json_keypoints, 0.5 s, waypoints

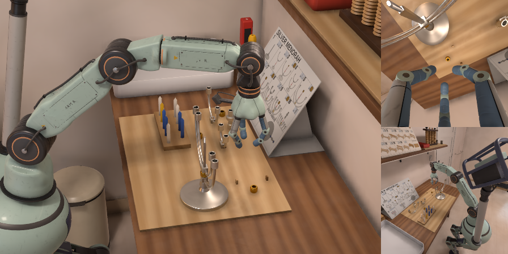R 549 -204 199, 0 -1 -100, 89 45 -1, 38, tips 0 -27 147, 23 13 147, -23 14 147. Base. Camera 27 -1601 1201, 21 81 -54, 97 -25 0
{"arm": {"points": [549.8, -203.1, 318.5, 523.5, -216.9, 198.7, 575.2, -191.0, 198.3], "thumb": [0.0, -27.5, 147.0], "index": [22.9, 13.3, 147.0], "middle": [-23.2, 13.5, 147.0]}, "base": [0.0, 0.0, 0.000]}

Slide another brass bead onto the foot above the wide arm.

{"arm": {"points": [580.4, -206.2, 180.2, 562.3, -230.6, 60.5, 597.1, -184.0, 59.9], "index": [23.2, 13.4, 147.1], "middle": [-23.3, 13.5, 146.9]}}
